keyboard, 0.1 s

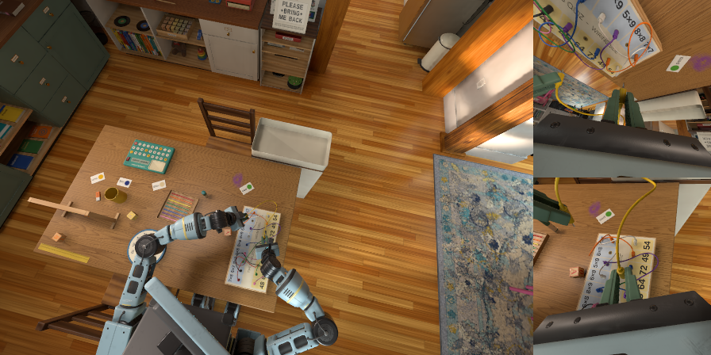R 32 1203 100, -11 76 64, 99 0 16, 11. L -70 1170 209, 51 83 23, -42 0 91, 12. Base. Camera 1417, 3 94 34, 100 -4 0

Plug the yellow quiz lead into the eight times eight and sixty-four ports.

R> f17 i3 q4 j1 x11 L> d7 f26 w2 i2 e1 l3 x12
